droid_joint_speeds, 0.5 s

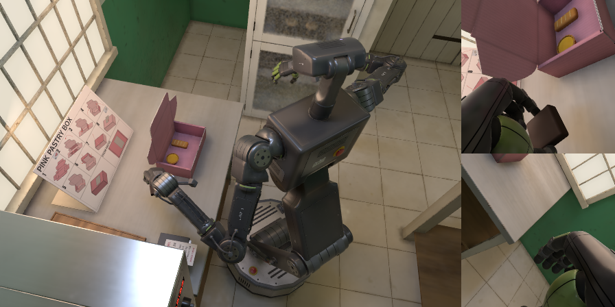R joints 46 73 -52 126 71 -53 -15, 421 -241 972, 24 -13 -96, 50 86 1, 60, tips 15 9 124, 21 84 125, 4 84 125, -13 85 122, -27 87 109. L joints -35 27 55 129 59 -77 -42, 255 483 906, 9 27 -96, -95 32 0, 26, tips 16 -18 124, 15 -75 126, 6 -44 67, -10 -41 59, -22 -41 54. Torso joints 457. Base. Camera -402 626 2075, 46 -33 -83, -53 -84 4

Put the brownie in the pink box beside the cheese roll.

[0.00, 0.00, 0.00, 0.00, 0.00, 0.00, 0.00, 0.37, 0.000, 0.000, 0.000, 0.000, 0.000, 0.000, 0.000, 0.000, 0.000, 0.000, 0.000, 0.000, 0.000, 0.000, 0.000, 0.26, 0.27, -0.56, 0.10, 0.04, -0.05, -0.06, 0.88, 0.000, 0.000, 0.000, 0.000, 0.000, 0.000, 0.000, 0.000, 0.000, 0.000, 0.000, 0.000, 0.000, 0.000, 0.000, -0.001, 0.000, 0.000, 0.000]
